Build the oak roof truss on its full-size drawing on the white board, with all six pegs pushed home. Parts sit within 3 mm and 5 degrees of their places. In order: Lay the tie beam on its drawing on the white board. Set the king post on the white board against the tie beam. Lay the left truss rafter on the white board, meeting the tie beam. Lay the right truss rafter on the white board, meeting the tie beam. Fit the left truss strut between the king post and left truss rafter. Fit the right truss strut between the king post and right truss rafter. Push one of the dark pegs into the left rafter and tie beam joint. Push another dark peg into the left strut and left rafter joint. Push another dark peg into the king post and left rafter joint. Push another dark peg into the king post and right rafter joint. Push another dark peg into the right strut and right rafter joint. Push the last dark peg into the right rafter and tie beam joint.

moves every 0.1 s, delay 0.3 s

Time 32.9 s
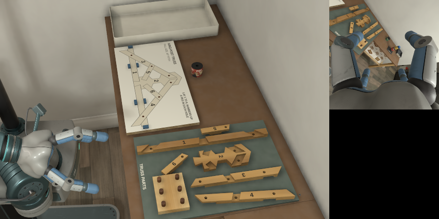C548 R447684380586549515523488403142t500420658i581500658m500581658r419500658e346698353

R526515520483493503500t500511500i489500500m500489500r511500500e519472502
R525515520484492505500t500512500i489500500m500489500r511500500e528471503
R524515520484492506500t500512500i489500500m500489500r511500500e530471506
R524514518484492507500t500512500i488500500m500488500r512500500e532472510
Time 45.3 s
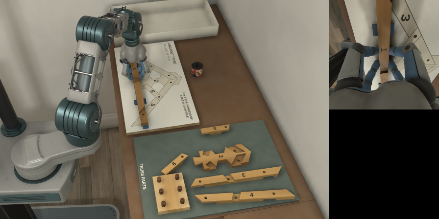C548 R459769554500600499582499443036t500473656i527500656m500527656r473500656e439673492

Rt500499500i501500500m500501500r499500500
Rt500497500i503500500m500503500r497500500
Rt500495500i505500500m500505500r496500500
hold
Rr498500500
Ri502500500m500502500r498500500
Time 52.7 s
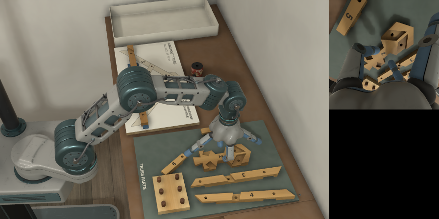C548 R540763446500600500520500402039t500471658i625500638m500529658r375500638e473675431

R500510500
R500514500
R500514500
R500512500
R500509500t500501499m500498499
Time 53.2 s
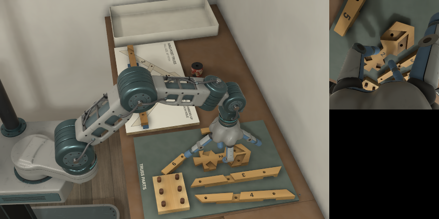C548 R540765446500600500519500402039t500471658i625500638m500529658r375500638e474676432

R500506500t500504499i498500502m500493498r502500502
R500503500t500501500i499500500m500499500r501500500
R500501500t500503499i499500501m500495498r501500501
Rt500499501i501500499m500502501r499500499
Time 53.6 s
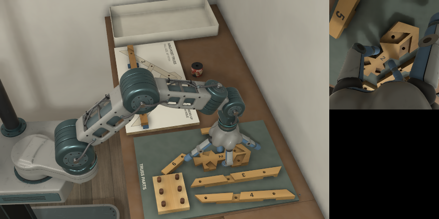C548 R540770446500600499519500402039t500471657i625500638m500529658r375500638e475677432

Rt500510501m500491501
Rt500503499i499500501m500495498r501500501
Rt500503500i499500500m500497500r501500500
Rt500505498m500494497
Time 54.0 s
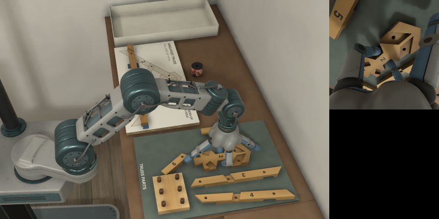C548 R540771446500600499519500402033t500474657i624500638m500525657r376500638e475678432

Rt500514495i497500503m500483493r503500503
Rt500521490i495500505m500472485r505500505
R500499500t500521488i493500505m500468481r507500505
R500497500i493500505r507500505
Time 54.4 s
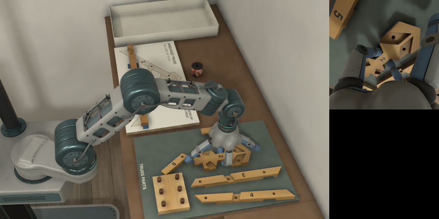C548 R540771446500600499519500402025t500478657i623500639m500522657r377500638e475678432

R500492500i493500505r507500505
R500487500i493500505r507500505
R500484500t500519489i493500505r507500505
R500481500i493500505r507500505
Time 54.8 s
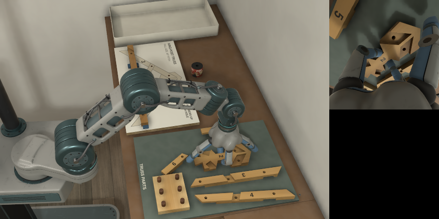C548 R540770446500600499519500402021t500481656i617500644m500521657r383500644e475677432

R500481500i493500504r507500504
R500485500i493500504r507500504
R500491500
Ri493500504r507500504
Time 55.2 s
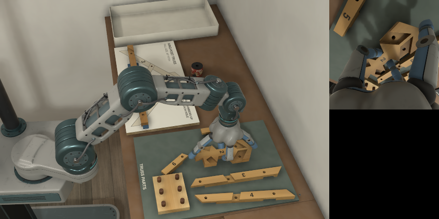C548 R540764446500600500519500402022t500481656i610500649m500521657r390500649e474675432

hold
hold
R495494508
R489488517
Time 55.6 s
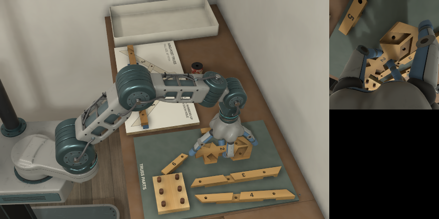C548 R540760446500600500519500402022t500481656i609500649m500521657r391500649e473674432

R482488531
R476492541
R473495547
R472496548e485493517
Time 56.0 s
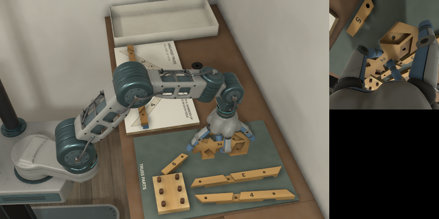C548 R537757451500600500519500402022t500481656i609500649m500521657r391500649e471672433

R472498548
R472499547
R472499549
R472499549
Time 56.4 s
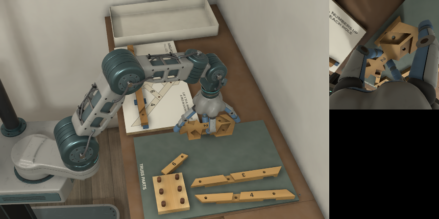C548 R526755471500600499519499402022t500481656i609500649m500521657r391500649e464668441

R472500547500500500500
R472500548499500499500
R472499549498500499500
R472499548497500498500t500519490i493500504m500468480
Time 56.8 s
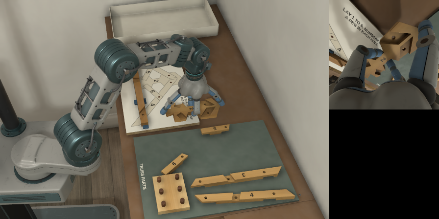C548 R516755489500600499519499402022t500481656i609500649m500521657r391500649e460666451

R472500548497500498500
R471501548497500498500
R472502548497500498500
R472502548497500498500
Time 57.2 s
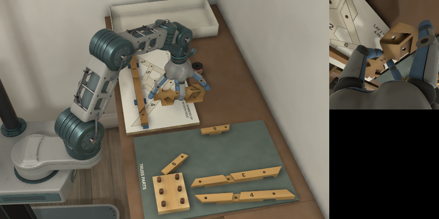C548 R504755509502600496518496402022t500481656i609500649m500521657r391500649e455667463

R472504548497500499500
R473506546498500499500
R478510538
R483513528
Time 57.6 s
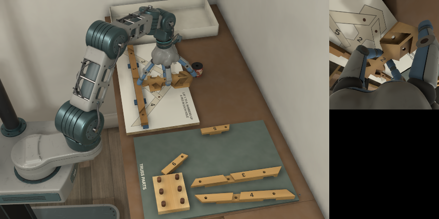C548 R491756532505600491518491402022t500481657i609500649m500521657r391500649e449670479

R492513514500500499500e498512512
R497511505
R500508499
R500505499
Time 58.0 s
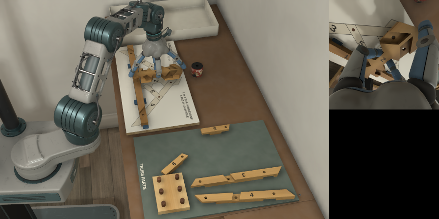C548 R482761547505599489518489402022t500480657i609500649m500521657r391500649e445675493

hold
R500501500
hold
R500501500
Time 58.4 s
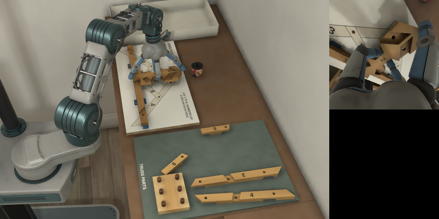C548 R482764547506599489518488402022t500481657i609500649m500521657r391500649e446678494

hold
hold
hold
R500502499
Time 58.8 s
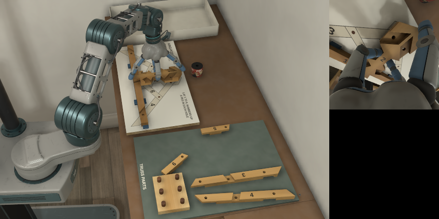C548 R482765547506599489518489402022t500481657i609500649m500521657r391500649e446678494

R501505499499500501500
R501504500
R500502502
R499501502502500500500
R500502500505500500500
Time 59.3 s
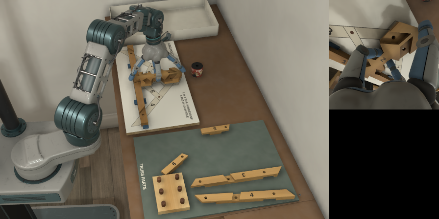C548 R483766547505599489518488402022t500481657i609500649m500521657r391500649e446678494

R501503498506500501500i493500504m500467479
R500504498506500501500
R500504498504500501500
R500502499
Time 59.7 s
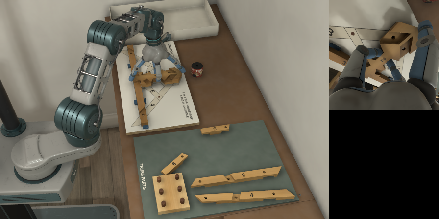C548 R483767547505600493518492402022t500480657i609500649m500521657r391500649e447678493

hold
R500500500
hold
hold
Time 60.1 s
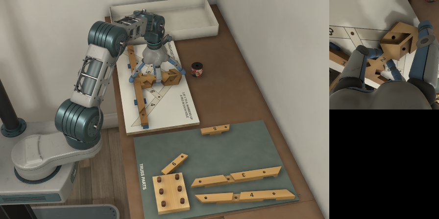C548 R482768547504600497518497402022t500480657i609500649m500521657r391500649e448677490

Rt500509496i496500502m500482491r504500502
Rt500499500i499500500m500499500r499500500
Rt500498500i500500501m500502500r500500501
Rt500496500i500500501m500504500r501500500
Rt500492500i503500498m500508500r498500499
Rt500490500i505500496m500509500r493500494
Rt500493500i507500494m500506500r488500491
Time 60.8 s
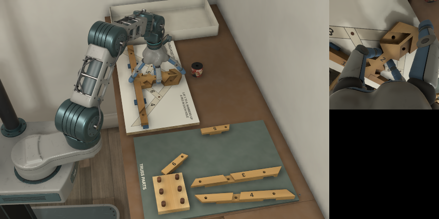C548 R482768547504600497518497402026t500478657i610500649m500523658r389500649e448677490

Rt500497500i511500491r491500493
Rr494500495
Ri506500496r496500496
Ri503500498
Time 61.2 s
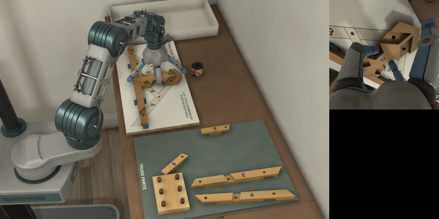C548 R482768547504600497518497402043t500469657i615500645m500531657r382500643e448677490

Ri502500498
Ri501500499
R500498500r499500499
R499489500
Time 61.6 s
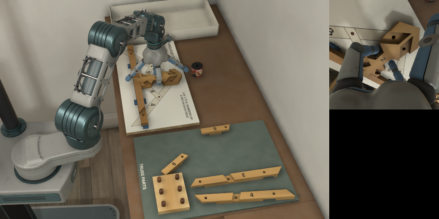C548 R482768547504600497518497402043t500469657i623500639m500531657r377500639e448677490

R500478499501500499500t500503500m500497500
R503467493505500496500t500503499i499500501m500494498
R506463486509500493500t500502500i501500500m500498500
R510466477512500489500t500503499i499500501m500493498r501500500
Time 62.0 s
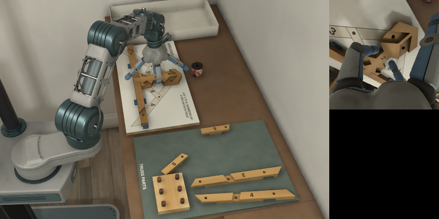C548 R482765547504600497518497402043t500469657i624500638m500531657r376500638e448676489

R514473472513500487500t500500501i501500500m500501501r500500499
R516480468513500486500t500502499i498500501m500495498r501500501
R517485466512500485500t500499501i500500499m500503501r499500499
R518490464511500484500
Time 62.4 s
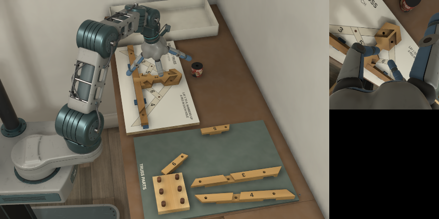C548 R486751541516598511518508402035t500472656i624500638m500526656r377500639e444667476

R519493463510500484500
R522494459507501486500i500500501
R525495455503501489500i499500502
R527498452499502493500i500500501
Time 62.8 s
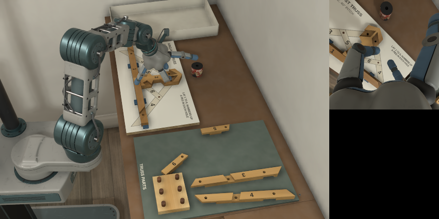C548 R494745527538588528522521405037t500471657i623500638m500527657r376500638e438658454

R527500451496502496500i501500499
R528500451495502498500i501500499
R528500451495502498500
R529499451494503498500
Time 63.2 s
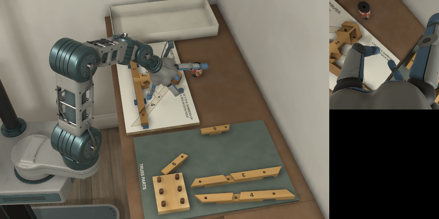C548 R505744507550581530523521405038t500471657i623500639m500528657r376500638e435656439

R528500451494503498500
R528500451494502498500
R528500451494502497500
R528500451494503497500
